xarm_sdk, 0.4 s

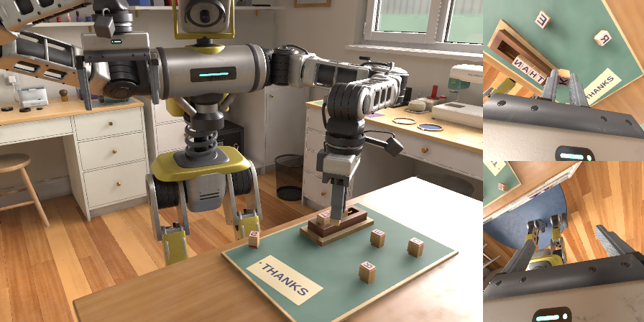R 289 -234 1162, 0 0 -100, 0 -100 0, 110. L 490 124 960, 1 -1 -100, 69 -72 1, 21. Base. Camera 1034 -283 1314, -87 33 -36, 36 93 -1
right.set_servo_cartesian([289.2, -234.2, 1162.2, -179.9, 0.0, -0.1])
right.set_gripper_position(850)
left.set_servo_cartesian([490.2, 124.4, 960.2, 179.3, -0.3, 43.6])
left.set_gripper_position(161)
base.move(0.0, 0.0, 0.0)

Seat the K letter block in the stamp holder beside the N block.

right.set_servo_cartesian([289.1, -234.2, 1162.3, -179.9, 0.0, -0.1])
left.set_servo_cartesian([436.7, 185.5, 958.7, 179.9, 0.1, 85.7])
left.set_gripper_position(0)
